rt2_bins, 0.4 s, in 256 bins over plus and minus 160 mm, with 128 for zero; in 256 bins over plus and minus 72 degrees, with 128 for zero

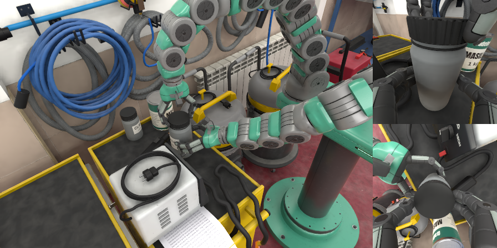R 657 -288 988, 0 0 -100, 96 -29 0, 66, tips 0 -43 145, 12 41 146, -12 40 147. L 651 -275 899, 55 -77 -32, -81 -58 0, 71, tips 0 46 145, 12 -42 146, -12 -42 146. Camera 959 300 1546, -37 -65 -67, -83 55 -9

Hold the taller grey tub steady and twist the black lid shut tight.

0 127 128 128 128 129 67 151 128 128 128 128 128 128 128 128 128 128 128 128 128 128 128 141 128 128 128 128 128 128 128 128 128
